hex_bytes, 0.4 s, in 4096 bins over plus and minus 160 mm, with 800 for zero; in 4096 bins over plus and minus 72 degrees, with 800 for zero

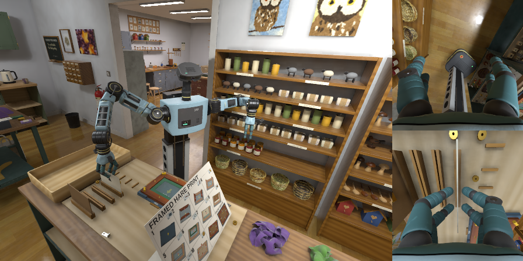R -454 653 809, 0 100 0, 52 0 85, 14, tips 19 -15 131, 19 16 131, -19 15 131, -19 -15 131. L 400 571 1207, 0 100 0, -26 0 -97, 112, tips 19 66 131, 19 -66 131, -19 -66 131, -19 66 131. Base. Camera 787, 2 42 91, 100 -4 0

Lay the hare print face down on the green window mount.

800800800800800800FB380085D8008007A87FC8007AB7FC800847801800800800800800800000800800800800800800800800800800800800800800800
